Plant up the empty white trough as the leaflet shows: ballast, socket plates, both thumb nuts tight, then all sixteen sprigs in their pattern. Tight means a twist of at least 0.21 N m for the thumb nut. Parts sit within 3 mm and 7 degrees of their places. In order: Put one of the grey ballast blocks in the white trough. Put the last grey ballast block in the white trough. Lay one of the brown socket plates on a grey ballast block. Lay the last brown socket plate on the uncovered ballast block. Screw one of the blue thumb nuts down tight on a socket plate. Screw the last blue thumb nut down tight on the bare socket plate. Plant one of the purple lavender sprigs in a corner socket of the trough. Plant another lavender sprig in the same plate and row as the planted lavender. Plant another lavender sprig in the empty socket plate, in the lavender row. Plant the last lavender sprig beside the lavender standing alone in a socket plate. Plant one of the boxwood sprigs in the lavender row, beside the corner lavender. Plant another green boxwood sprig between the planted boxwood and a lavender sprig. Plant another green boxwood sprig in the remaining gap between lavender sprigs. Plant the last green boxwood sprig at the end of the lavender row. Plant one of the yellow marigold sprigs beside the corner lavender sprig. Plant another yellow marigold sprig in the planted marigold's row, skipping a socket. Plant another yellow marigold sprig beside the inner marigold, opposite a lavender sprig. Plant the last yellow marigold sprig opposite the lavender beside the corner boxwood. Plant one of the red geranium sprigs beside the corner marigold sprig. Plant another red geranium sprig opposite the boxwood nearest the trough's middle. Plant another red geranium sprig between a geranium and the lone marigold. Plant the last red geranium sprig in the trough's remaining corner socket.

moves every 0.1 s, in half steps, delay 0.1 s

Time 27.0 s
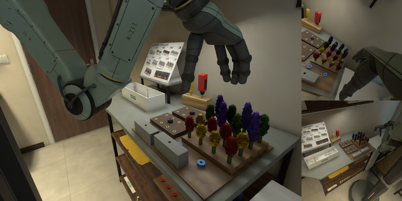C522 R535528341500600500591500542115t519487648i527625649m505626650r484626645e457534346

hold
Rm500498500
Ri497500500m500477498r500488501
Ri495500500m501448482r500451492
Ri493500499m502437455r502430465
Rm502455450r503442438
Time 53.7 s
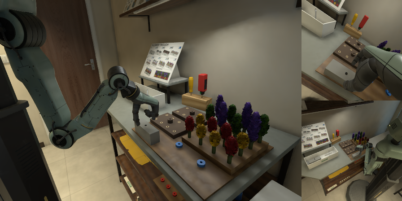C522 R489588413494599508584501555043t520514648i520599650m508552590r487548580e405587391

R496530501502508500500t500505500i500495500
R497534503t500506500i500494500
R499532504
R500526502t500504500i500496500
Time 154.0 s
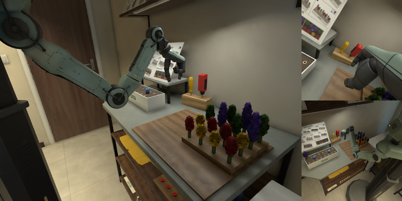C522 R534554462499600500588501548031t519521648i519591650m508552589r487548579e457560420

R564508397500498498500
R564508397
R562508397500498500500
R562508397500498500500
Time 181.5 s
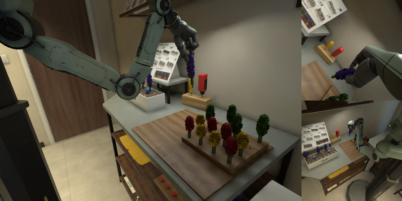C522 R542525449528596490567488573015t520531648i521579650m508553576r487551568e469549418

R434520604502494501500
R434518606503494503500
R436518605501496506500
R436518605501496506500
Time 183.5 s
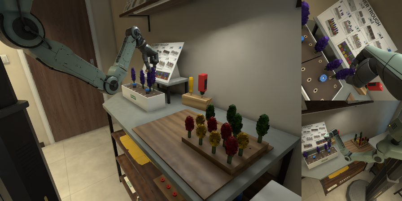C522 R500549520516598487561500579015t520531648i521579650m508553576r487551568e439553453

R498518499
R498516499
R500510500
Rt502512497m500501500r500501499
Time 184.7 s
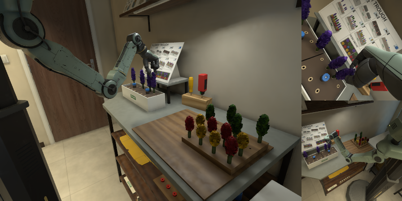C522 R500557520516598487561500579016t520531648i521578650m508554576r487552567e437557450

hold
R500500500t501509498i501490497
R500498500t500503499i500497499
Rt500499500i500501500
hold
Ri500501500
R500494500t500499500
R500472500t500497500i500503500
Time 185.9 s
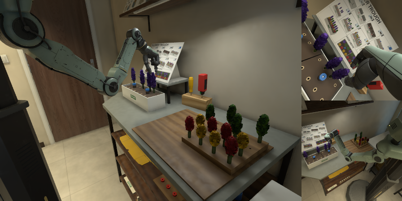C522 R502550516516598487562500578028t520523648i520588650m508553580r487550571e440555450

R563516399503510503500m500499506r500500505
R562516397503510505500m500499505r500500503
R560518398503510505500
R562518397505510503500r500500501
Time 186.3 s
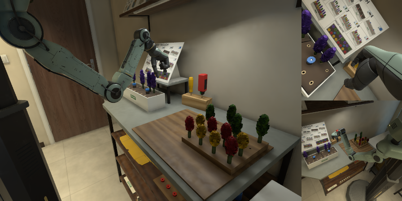C522 R517554491512599490568500573033t519520648i520592650m508552589r487548579e449560434

R564516397505510503500
R562516397503510505500
R563518399503510505500
R563518399503510503500
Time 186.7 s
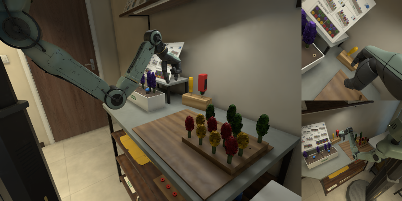C522 R529557471508599492573499568033t519520648i520592650m508552589r487548579e453562424

R563516399503510503500
R562516397505510503500
R562516397505510503500
R562516397505510503500
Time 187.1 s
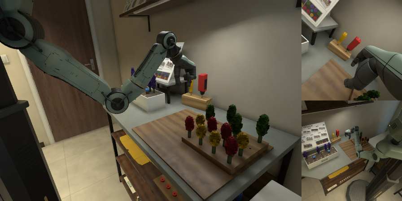C522 R543561448504600495578500563033t519520648i520592650m508552589r487548579e459562411

R560516398503510503500
R559516402502510501500
R555514409502510501500
R543512428502508501500
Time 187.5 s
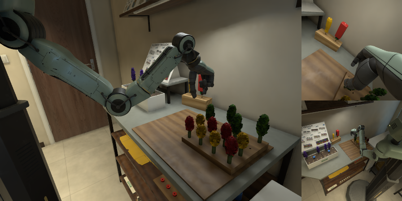C522 R558565423501600498583500556033t519520648i520592650m508552589r487548579e466557396

R529508450502506500500
R515504476
hold
hold
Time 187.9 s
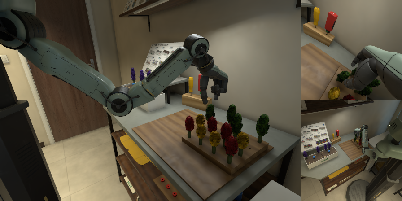C522 R564567413500600500585500553033t519520648i520592650m508552589r487548579e468555392

R498500500
R500502500t500502500i500497500
R500518500t500505500i500494500
R500534502
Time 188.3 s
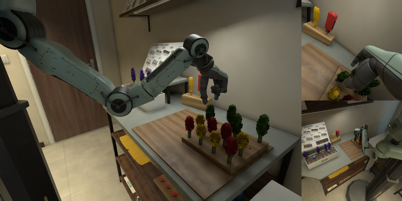C522 R564568413500600500585500553031t519521648i520590650m508552589r487548579e467556393

R499542502t500504500i500494500
R498540500t500504500i500494500
R500530498i500494500
R500518500t500504500i501494500
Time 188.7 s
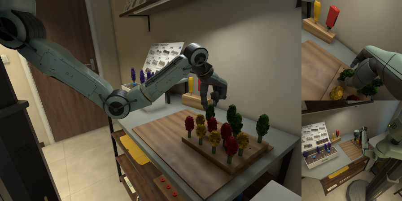C522 R564577414500600500585500553022t519527649i520583650m508552589r487548579e464559392

R500508500t500504500i500497500
Ri501495499
Rt501508498i502490497m500500497r500500497
R500502500500500502500t501512497i502486496m500500496r500500496
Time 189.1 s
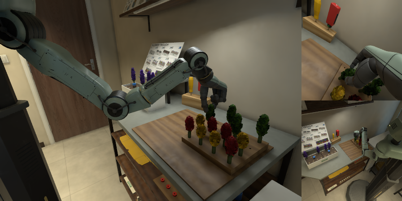C522 R564578414500600500585500553020t519528649i520581651m508552589r487548579e464559392

hold
R500502500t501514497m500500496r500500497
R498498500m500500496r500500497
R498476500501500496500m500500496r500500497
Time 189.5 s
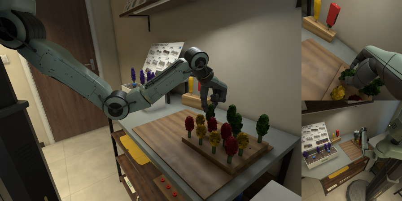C522 R564578414500600500585500553019t519528648i520579650m508552585r487549575e464559392

R498448500500500492500m500500496r500501497
R497426503501500494500m500500496r500501497
R492414510501500496500i501495499m500500496r500501497
R482402527501500496500t500502500i500496500m500501497r500501497
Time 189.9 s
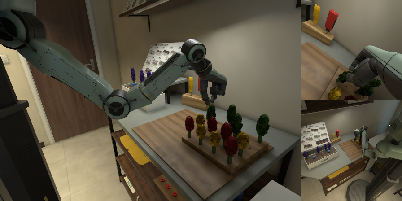C522 R563565414505600500585496553000t520541646i522568647m509553578r487550571e467556393

R472396548501500496500t499491503i498510503m499500512r500499510
R475430541501500498500t499494503i499507503
R488476517t499499502i499503502
Rt500505501i500498501r500500502
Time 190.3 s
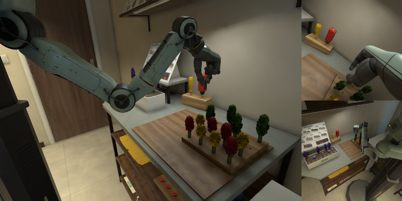C522 R559548422508600501585493553008t520535648i521573649m508552587r487548578e470553397

Rt500506500i500496500
R503506495t500498500i499505500
R509522486499500504500t500493500i499509500
R518544473497500507500t500489500i499512500
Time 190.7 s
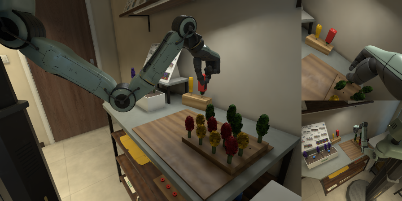C522 R559549421507600501585493553003t520540649i521571650m508553590r487548580e470553396

R524562463498500509500t500489500i499512500
R525570465500500508500t500489500i499511500
R513562478t500491500i499509500
R503544493500500502500
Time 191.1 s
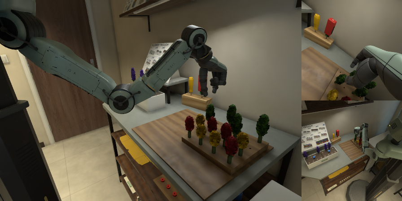C522 R564563414500600500585500553027t519525649i520588650m508553590r487548580e469554392

R500522500
R500504500
hold
hold
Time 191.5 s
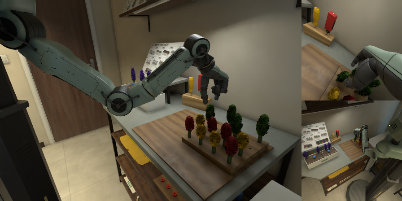C522 R564567413499600501585500553032t519521649i520592650m508553590r487548580e468555392

R499514502498500499500
R499530502
R499538502
R500534500
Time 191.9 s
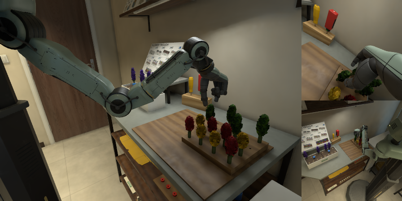C522 R564571414500600499585500553032t519521649i520592650m508553590r487548580e467557393

R500520500
hold
hold
hold
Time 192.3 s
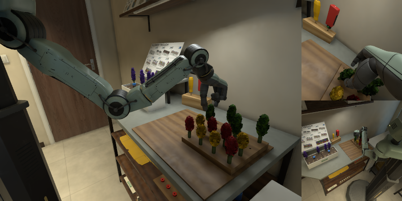C522 R564575414500600499585500553032t519521649i520592650m508553590r487548580e465558393

hold
R498508500t500504500i500498500
R498516500t500507500i500494500
R500514500
R500506500t500505500i500494500
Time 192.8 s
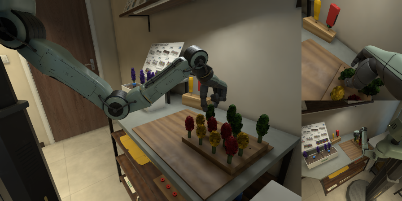C522 R564578414500600499585500553026t519526649i520588650m508552590r487548580e464559393

Rt500504500i500494500
Rt500504500i500494500
Rt500501499i500497499
Rt501506498i501493498m500500498r500500498
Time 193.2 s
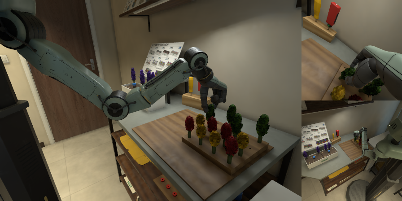C522 R564578414500600499585500553021t519528649i520584651m508552590r487548580e464559393

Rt501512497i502489497m500500496r500500496
Rt501513497i501488497
R500494500i501489498m500500496r500500496
R500472500501498496500m500500496r500500497
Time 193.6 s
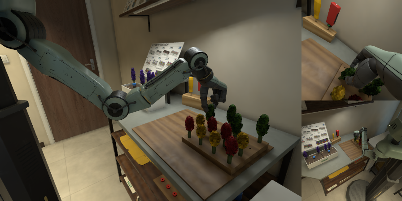C522 R564578414500600499585500553019t519529648i520583650m508553585r487548575e464559393

R498448500501498494500t501512498m500500496r500500497
R495430503501500494500i502488497m500500496r500501497
R492416510501500494500
R482402527501500496500m500500496r500501497
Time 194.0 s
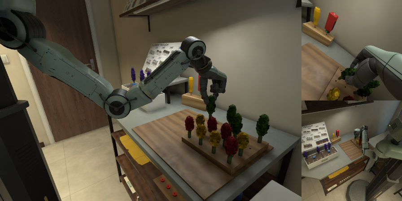C522 R563565414505600500585496553019t519529648i520583650m508553580r487549572e466558393

R470396546501500496500
R458406567501500496500i501489498m500501497r500501497
R448420584503500495500
R440436594505500495500
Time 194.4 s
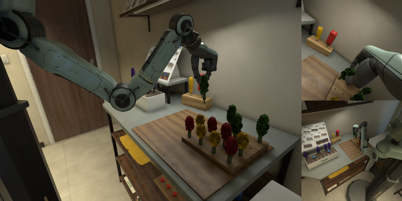C522 R556544426510600501584491553020t519529648i520583650m508553577r487550568e470553398

R437450601505500495500r500501499
R434462604505500495500
R433468606505498495500
R433472606507498494500
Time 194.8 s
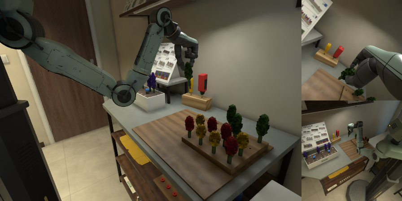C522 R542533449515599505584485552020t519530648i520583650m508554576r487551567e467553411

R433474606507500496500
R433474606508500498500
R434474606506498499500
R434474606506498499500
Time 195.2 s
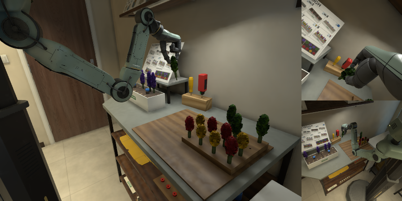C522 R525526476518598511583479552020t519530648i520583650m508554576r487551567e459553430

R432472604508498500500
R432472604508498500500
R434472606507498503500
R434474606
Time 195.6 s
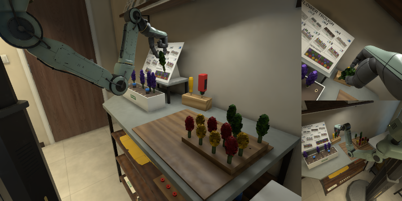C522 R510520500518597516582476551020t519530648i520583650m508554576r487551567e451549446

R434474606501500504500
R435474608501500506500
R435472608500498508500
R436472605499498506500
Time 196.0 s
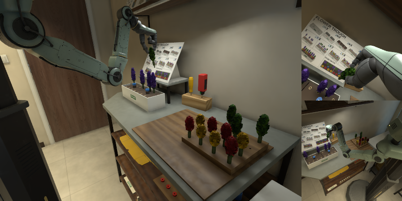C522 R498515521514598516583479551020t519530648i520583650m508554576r487551567e444543459

R436472605499500506500
R435476608497500507500
R433480608496498507500
R433496608493498506500
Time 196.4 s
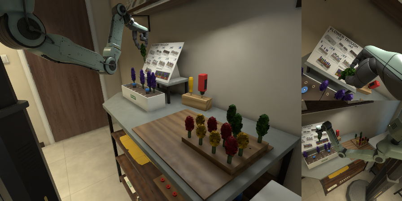C522 R481509549507599513584487553020t519530648i520583650m508554576r487551567e433527476

R436516605493500506500
R443546598495500505500
R452574585495500503500
R465600562496500501500
